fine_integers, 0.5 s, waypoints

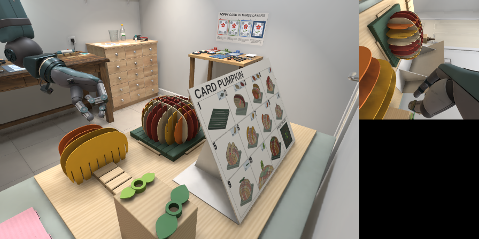R -22 -640 1019, -56 -52 -64, 60 -79 12, 3, tips 15 34 124, 16 59 126, 7 44 74. Base. Camera -416 -933 1246, 86 18 -47, 21 -98 1
-2204,-64014,101900,24393,7481,-10706,264,1475,3371,12444,1592,5905,12570,664,4366,7417,0,0,0

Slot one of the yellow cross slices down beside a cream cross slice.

-2178,-64026,101887,24383,7607,-10707,266,1491,3367,12442,1568,5876,12596,663,4354,7358,13449,-1339,-2037
